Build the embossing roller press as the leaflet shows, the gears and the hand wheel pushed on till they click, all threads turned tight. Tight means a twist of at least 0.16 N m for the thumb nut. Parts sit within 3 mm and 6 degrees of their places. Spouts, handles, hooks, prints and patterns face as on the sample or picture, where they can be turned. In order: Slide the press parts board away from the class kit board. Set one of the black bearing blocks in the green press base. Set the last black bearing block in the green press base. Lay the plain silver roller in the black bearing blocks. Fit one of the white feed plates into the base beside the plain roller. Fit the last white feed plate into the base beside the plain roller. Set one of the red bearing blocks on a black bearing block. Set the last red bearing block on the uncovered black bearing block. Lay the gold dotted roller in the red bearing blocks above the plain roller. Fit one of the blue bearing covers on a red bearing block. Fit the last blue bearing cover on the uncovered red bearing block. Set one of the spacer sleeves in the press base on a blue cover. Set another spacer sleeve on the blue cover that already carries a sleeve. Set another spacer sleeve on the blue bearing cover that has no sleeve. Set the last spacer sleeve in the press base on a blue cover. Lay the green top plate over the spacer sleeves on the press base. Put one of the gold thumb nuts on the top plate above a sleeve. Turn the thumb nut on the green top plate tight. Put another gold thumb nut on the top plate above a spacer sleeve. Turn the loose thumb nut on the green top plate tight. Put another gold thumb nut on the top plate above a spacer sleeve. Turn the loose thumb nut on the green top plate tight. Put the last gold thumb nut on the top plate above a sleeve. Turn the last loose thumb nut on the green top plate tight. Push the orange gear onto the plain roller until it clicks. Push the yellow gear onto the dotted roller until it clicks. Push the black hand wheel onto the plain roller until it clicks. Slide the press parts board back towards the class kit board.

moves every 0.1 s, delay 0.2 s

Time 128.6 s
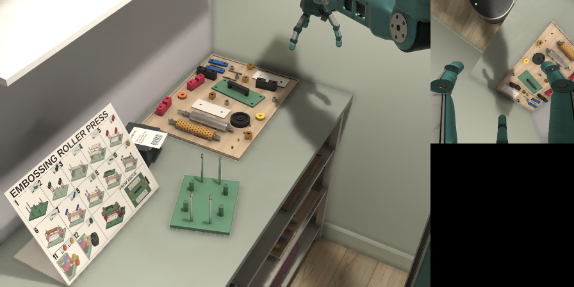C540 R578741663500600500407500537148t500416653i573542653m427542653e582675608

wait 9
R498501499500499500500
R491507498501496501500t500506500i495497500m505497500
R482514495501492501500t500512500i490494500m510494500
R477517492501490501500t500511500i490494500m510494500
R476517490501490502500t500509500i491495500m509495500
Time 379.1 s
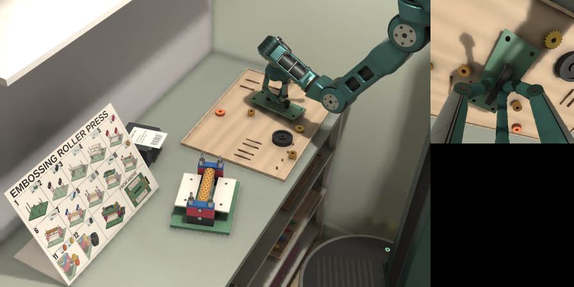C540 R557806675500600500439500421011t500479653i509505650m491505649e595764620

Ri492489493m508491494
Ri493489493m507490494
R500496500i493488494m507490494
R499484501501500500500i494488493m507490494
R496470503502498501500i494488494m506490495
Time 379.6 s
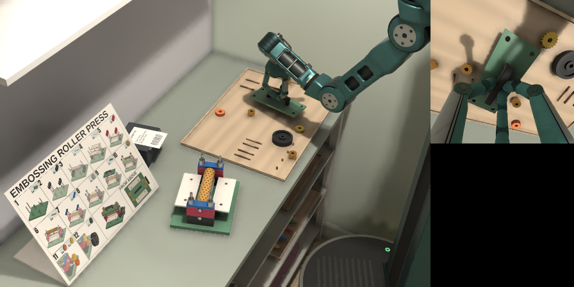C540 R557804675500600499439500421011t500479653i509505649m491505649e595764620

R485459501503492501500i494488494m506490495
R472455497503484501500t500521489i494488494m506489495
R461460486503478500500i495488494m505489495
R454469476502474500500i495488494m505489495
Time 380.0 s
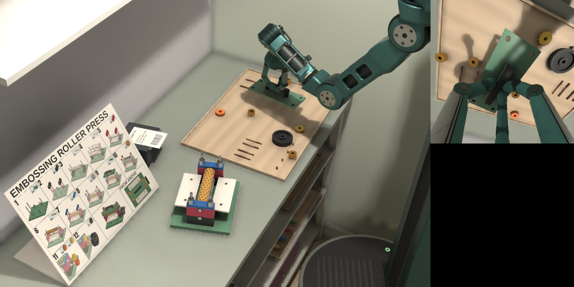C540 R554794675499600502443501418011t500479653i509505649m491505649e592762622

R452477466500472499500i495487494m505489495
R454483461499471499500i496487495m504489495
R456488456499471499500i496487495m504489495
R458491453499472499500i496487495m504489495
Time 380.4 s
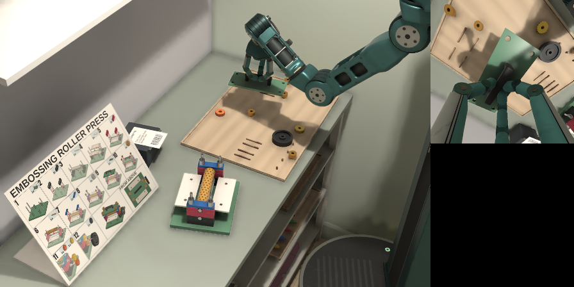C540 R538781668498600504470504405011t500479653i509505649m491505649e582757619

R461492451500472499500i496487495m503489496
R464494449500473500500t500522489i496487495m503488496
R467496446499473500500i496487495m503488495
R471497444499474499500t500522488i497488495m502488495
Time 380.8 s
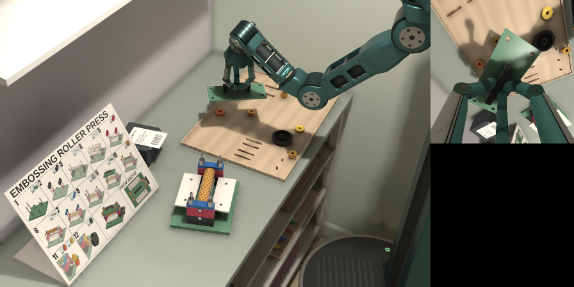C540 R519777647500600503517503401011t500479653i509505649m491505649e575755610

R474498443499474499500i497488495m502488495
R476498442499474500500i497488495m502488496
R479499441499475500500i496488495m502488496
R483500440500476500500i496488495m502488496
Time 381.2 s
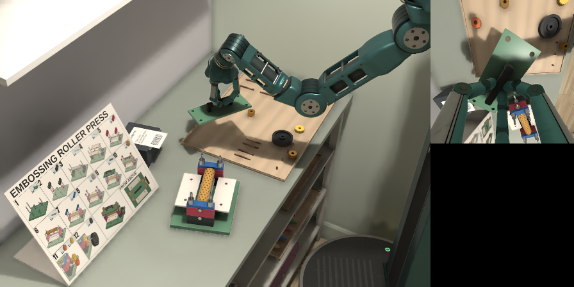C540 R506776623501600502553501415012t500479652i509505649m491505649e571753600

R487501438500476500500i496488495m502488496
R490501438499476500500i496488495m502488496
R492501438499476500500i496488495m502488496
R495501439499477500500i496488495m502488496
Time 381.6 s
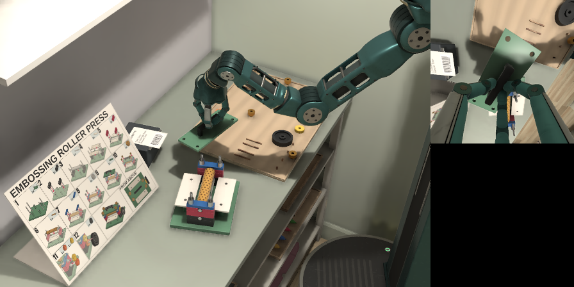C540 R500776601501600502577501436012t500479652i509505649m490505649e570752589

R498501445498480501500i496488495m502488496
R501500453498483501500i496488495m502488496
R503501462499486500500i496488495m502488496
R502500471499490500500i496488495m502488496
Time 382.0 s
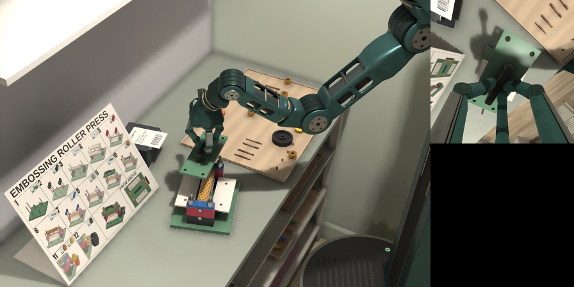C540 R497778575501600502594500465012t500479652i509505649m490505649e570752579

R501499485499494500500i496488495m502488496
R501498495i496488495m502488496
Ri496488495m502488496
Ri496488495m502488496
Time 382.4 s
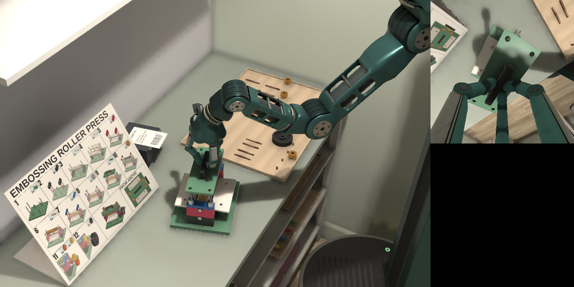C540 R498778560501600500599499484012t500479652i509505649m490505649e571751574

Ri496488495m502488496
Ri496488495m502488496
R501500501500501501500i496488495m502488496
R502502502500501502500i496488495m502488496
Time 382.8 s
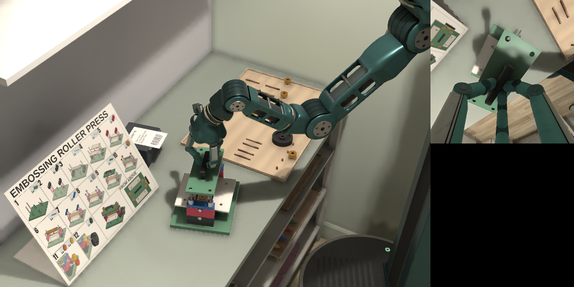C540 R498778560501600500599499484012t500479652i509505649m490505649e571751574

R503503502501500503500i496488495m502488496
R502503502501500503500i496488495m502488496
R501504501i496488495m502488496
R500505500i496488495m502488496
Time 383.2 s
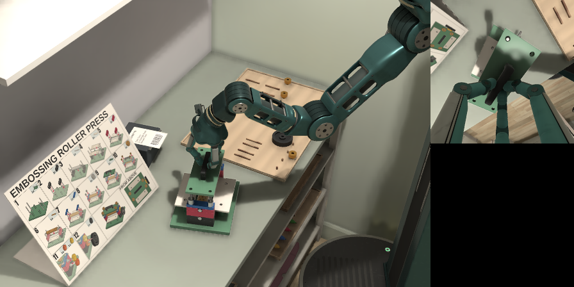C540 R499780560498600501599502483012t500479652i509505649m490505649e573753574

R501505500i496488495m502488496
R501505500i496488495m502488496
R500504500i496488495m502488496
R500504500i496488495m502488496
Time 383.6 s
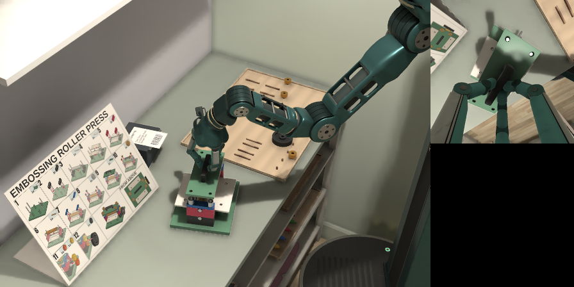C540 R499782561497600501599503483012t500479652i509505649m490506649e574755575

R500504500i496488495m502488496
R501505500i496488495m502488496
R501505500i496488495m502488496
R500504500i496488495m502488496
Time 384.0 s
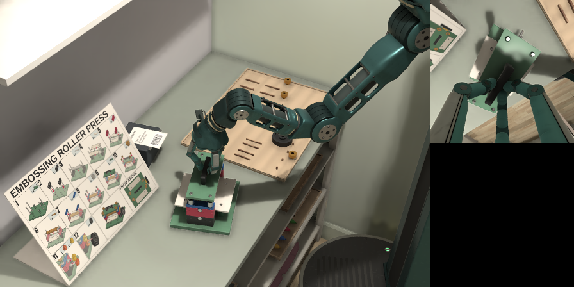C540 R499785561497600501599503483012t500479652i509505649m490506649e575755575

R500504500i496488495m502488496
Ri496488495m502488496
Ri496488495m502488496
Ri496488495m502488496
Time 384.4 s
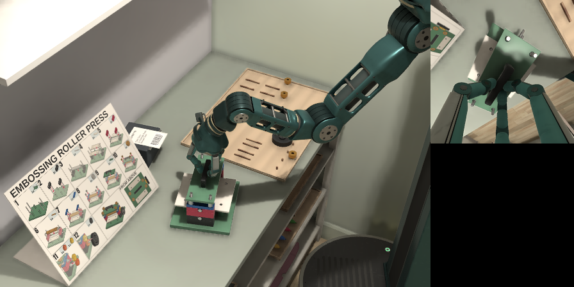C540 R499787561497600501599503483012t500479652i509505649m490506649e576756575

Ri496488495m502488496
R501500500t500516492i496493497m502492497
Rt500505498i499497499m500497499
Rt500499500i501500500m499500500
Rt500499500i501501500m499501500
Rt500499499i502501500m498501500
Rt500499499i503502500m497502500
Rt500497499i508505501m493504501
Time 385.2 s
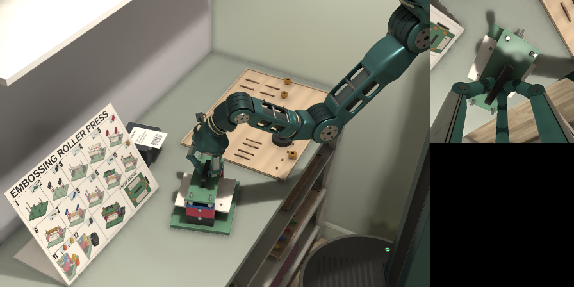C540 R499787560497600501599503483015t500476653i510506650m490506649e576756575

Rt500496500i510506502m491505502
Rt500498500m492504502
Rt500501500i505503502m495503502
hold
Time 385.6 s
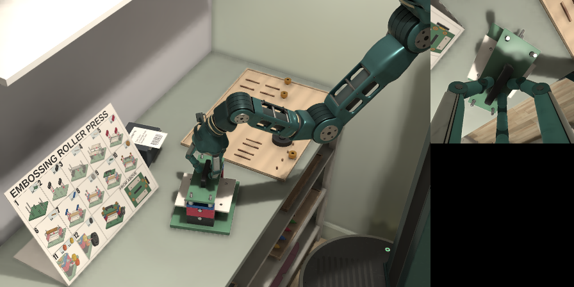C540 R499787560497600501599503483029t500473652i518511651m482510650e576756575

Rm498501501
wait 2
R500485500
R499472504500501500500
R497474521500505500500
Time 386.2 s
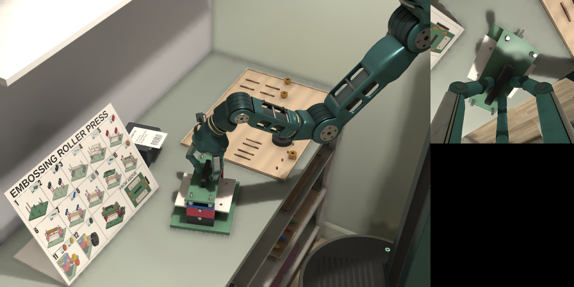C540 R499787561497600501599503483034t500474652i522512652m478513652e576756575

R496488542500510499500
R497499557500514499500
R499506562500515499500
R503511563500515499500
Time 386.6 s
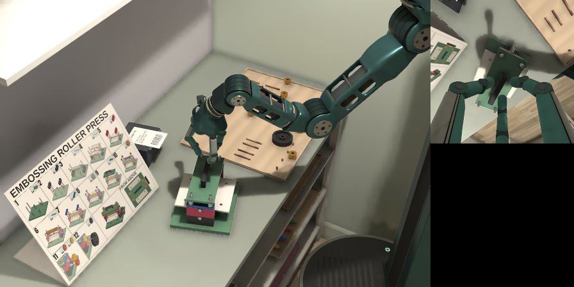C540 R498778569497600501597503476034t500475652i522512652m478513652e572754578

R507513562500515500500
R510514561500515500500
R512514561500515500500
R516514559500515499500
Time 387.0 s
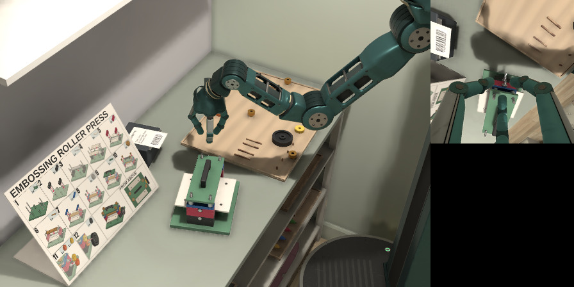C540 R498782595498600501590502456034t500475652i522512652m478513652e573756589

R519515558500516499500
R522516557500516500500
R525516556501515500500
R528515554501515500500
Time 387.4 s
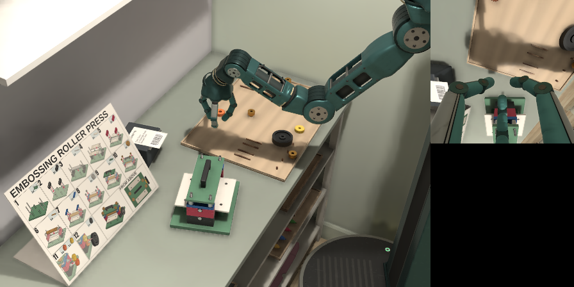C540 R505789623499600500575501434034t500475652i522512652m478513652e577759600

R531516553500515499500
R534516551500515499500
R535516547500515500500
R534514541500514500500
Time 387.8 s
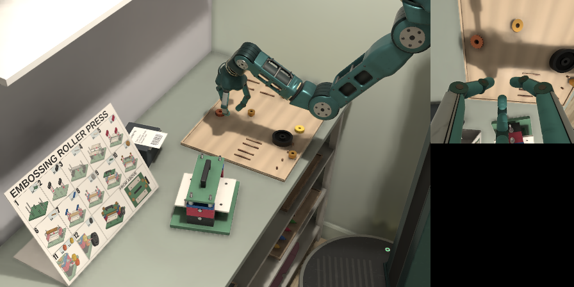C540 R517796646500600500559500420034t500475652i522512652m478513652e584762608

R531512534500512500500
R526510527501509499500
R520508519501507499500
R511504510
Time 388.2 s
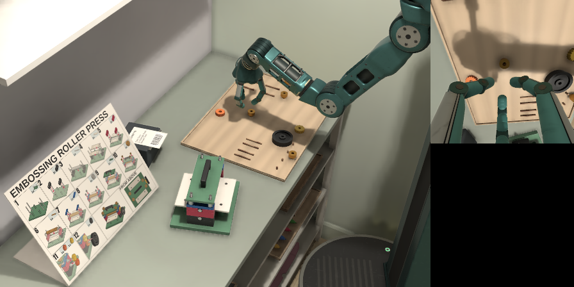C540 R529801661500600499544500410034t500475652i522512652m478513652e591764614

R504501503
R500500500500500500500
R500500500
R500502500
R500513500
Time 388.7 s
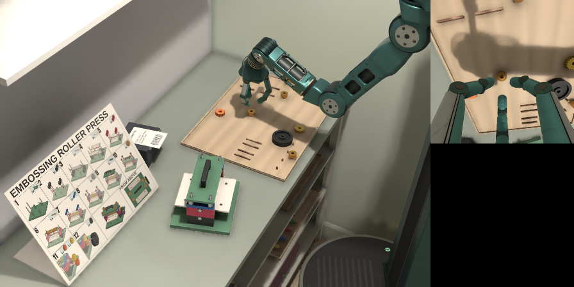C540 R534803667500600500539500408034t500475652i522512652m478513652e593765615

R500526500
R500530500
R500526500
R500515500
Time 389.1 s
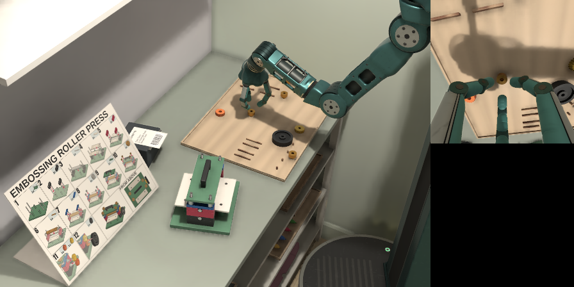C540 R534807667500600500539500408034t500475652i522512652m478513652e594766615

hold
R500500500
Rt500502500i498499500m502499500
Rt500507500i496498500m504498500
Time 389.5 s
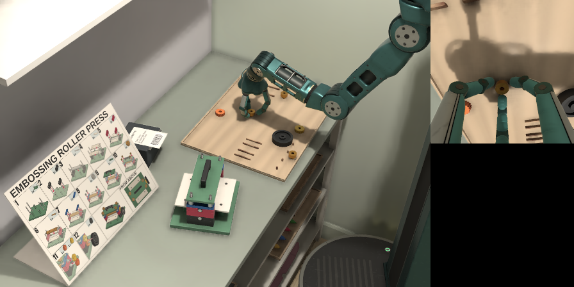C540 R534816667501600500539500408034t500475652i522512652m478513652e595766614

Rt500504500
Rt500504500i496498500m504498500
Rt500504500i496498500m504498500
Ri496498500m504498500
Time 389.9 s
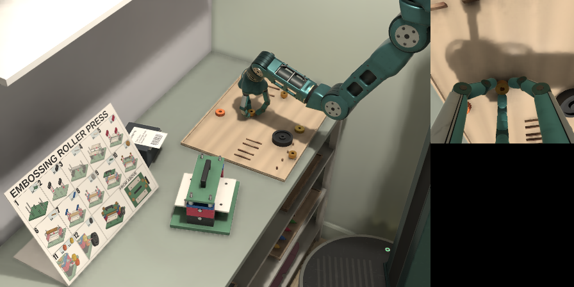C540 R534816667500600500539500408026t500479652i518511652m481511652e595766614

Rt500501500i498499499m502499499
Rt500503498i494496497m506497497
Rt500507496i490494494m510494494
Rt500508496i489494494
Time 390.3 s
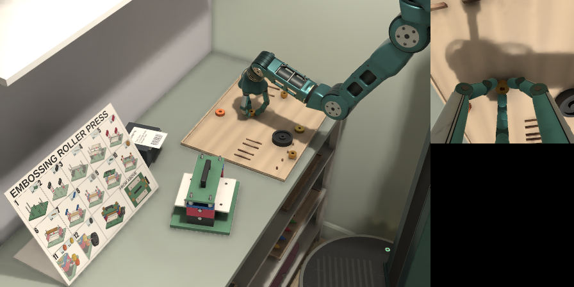C540 R534815667500600500539500408023t500481653i517510653m483510653e595766614

hold
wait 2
R500497500
R500494500
R500489500
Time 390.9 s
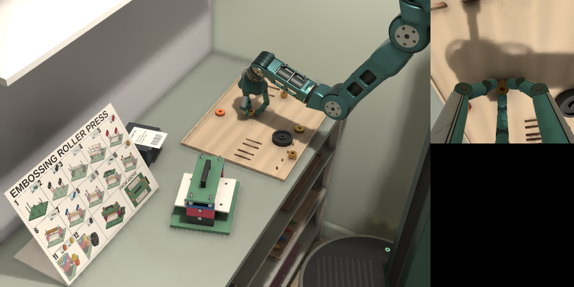C540 R534816667500600500539500408020t500481652i516509652m484509652e595766614

R500487500
R500485500
R500486500
R500491500
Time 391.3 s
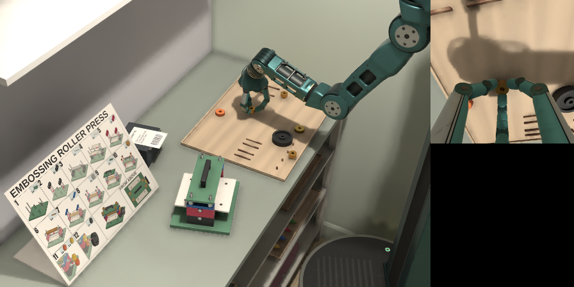C540 R534813667500600500539500408020t500481652i516509652m484509652e595766614

hold
hold
hold
R499485500
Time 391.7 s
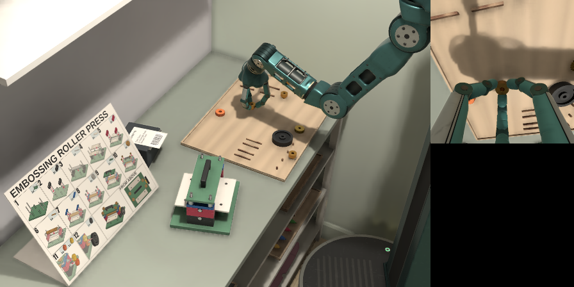C540 R534808667500600500539500408020t500481652i516509652m484509652e594766615

R497470499
R489458494500499500500
R481455486500497500500
R471459474500494500500
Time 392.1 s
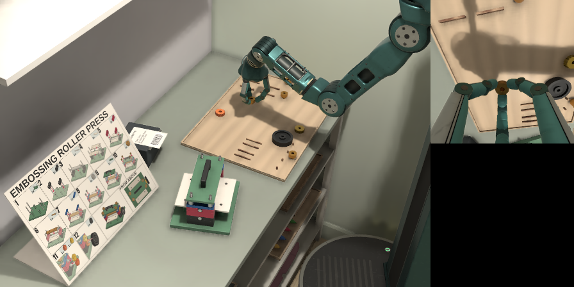C540 R533800667500600500539500408020t500481652i516509652m484509652e593765616

R465469464500492499500
R462478456499492499500
R463485452499492500500
R465490449499491500500
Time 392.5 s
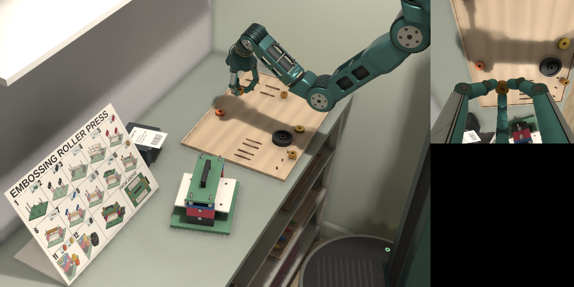C540 R523786657500600500546500411020t500481652i516509652m484509652e583759615

R468493447500491500500i491494496
R471495446500491500500
R473497444499491501500
R475499443499491501500
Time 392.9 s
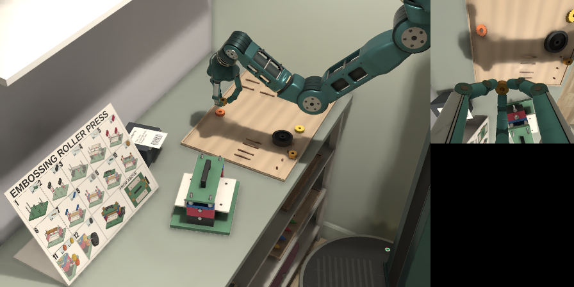C540 R507781633501600500558499418020t500481652i516509652m484509652e574755606

R478500442500491500500
R482502441500491500500
R485503441500491501500
R489503447500492501500
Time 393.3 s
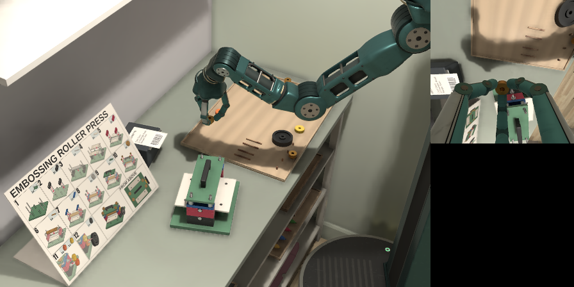C540 R498780608501600500568499426020t500481652i516509652m484509651e569752595

R493502454500494500500
R495502463499495500500
R497502472499496500500
R498501485500497500500
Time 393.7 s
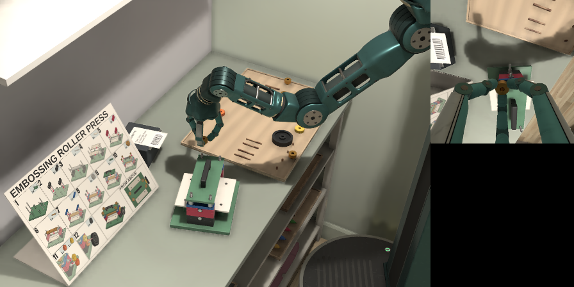C540 R494782589501600501575500433020t500481652i516509652m484509651e567750584

R500500495500499501500
hold
hold
R500500500i491494495m508494496
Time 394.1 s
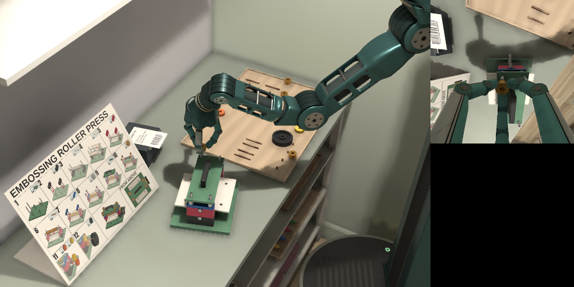C540 R494782581500600500577500437020t500481652i516509652m484509651e567749581

R500502500
R500504501
R500506501501500500500
R500506501
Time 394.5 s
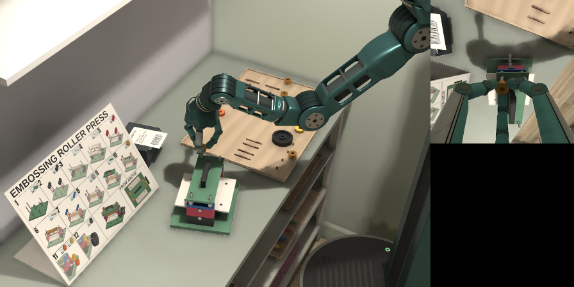C540 R494783581500600500577500436020t500481652i516509652m484509652e568750581

R500506500
R500506500
R500506500
R500506500
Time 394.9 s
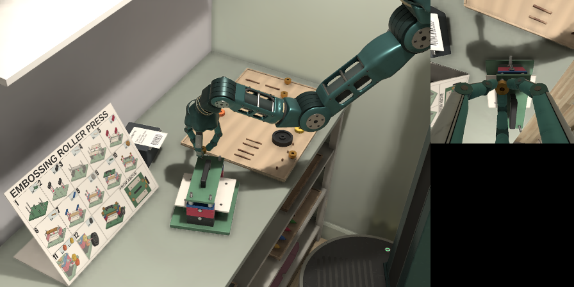C540 R494785581500600501577501436020t500481652i516509652m484509652e568750581

R500506500
R500505500
R500503500
hold
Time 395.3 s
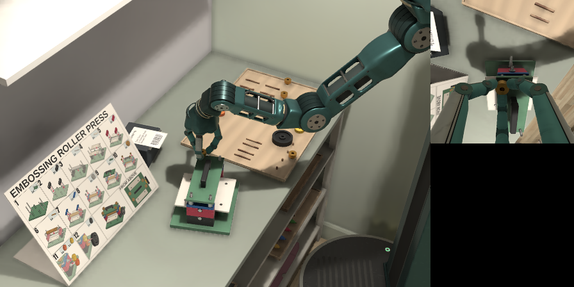C540 R494788581500600501577501436020t500481652i516509652m484509652e569751581

hold
Rt500504498i495496497m504497498
Rt500501500i499500500m501500500
Rt500499500i501500500m499500500
Rt500498500i501501500m499501500
Rt500498500i502501500m498501500
Rt500497500i502501500m498501500
Rt500497500i503502500m497502500
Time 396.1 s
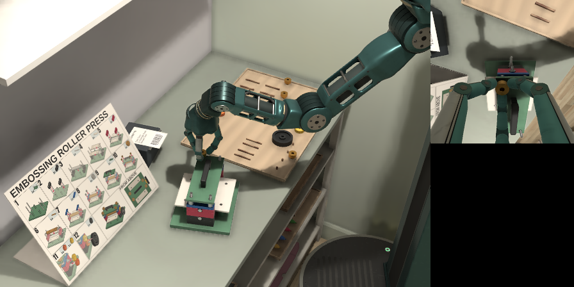C540 R494788581500600501577501436024t500480652i517510652m482510652e569751581

Rt500497500i503502500
Rt500498500i503502500m498501500
Rt500498500m498501500
R500499500
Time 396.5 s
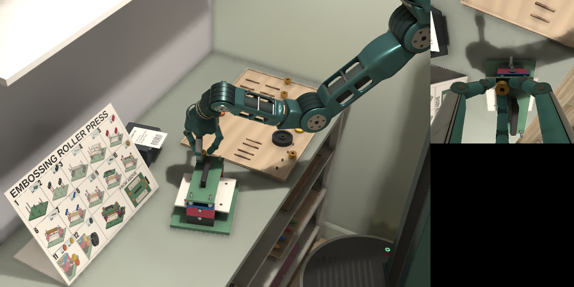C540 R494789581500600501577501436030t500476652i520511652m480512652e569751581

R500497500499500500500
R499495499
R496496498
R494498493
R494499485
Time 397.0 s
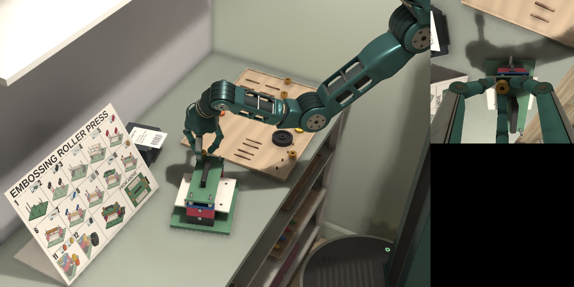C540 R493787581500600500577500436034t500475652i522513652m478513652e569751581

R491499481
R484500484500500500500
R479500493
R479500506
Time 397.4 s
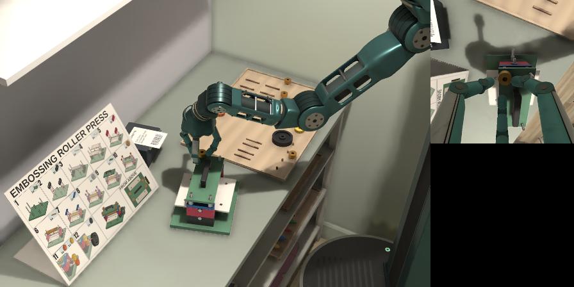C540 R491787576500600500577500436036t500475652i524514653m478513652e566748578

R485500516
R495500522
R506500522
R516501516i501501501
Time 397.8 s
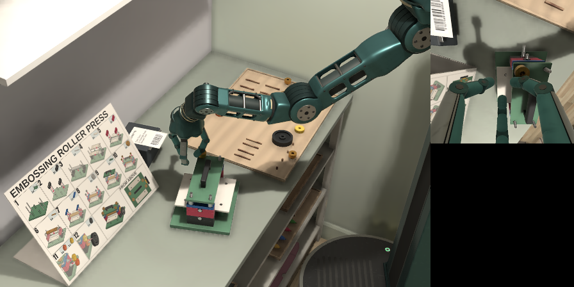C540 R483787577501600500577500436034t500475652i522512652m478513652e560740578

R521501506
R522501494i504502502
R517501483
R507501476i503502501
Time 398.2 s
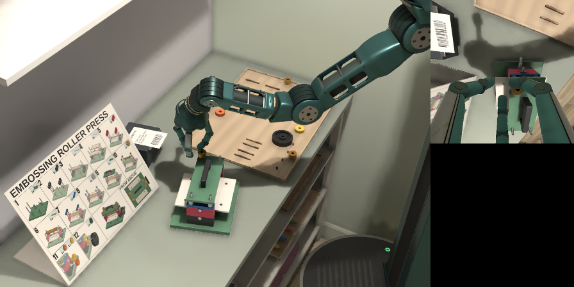C540 R487787584500600500577500436032t500475652i519511651m478513652e564746582

R494500477
R483500483
R479500494i499499500
R479500506i498499499
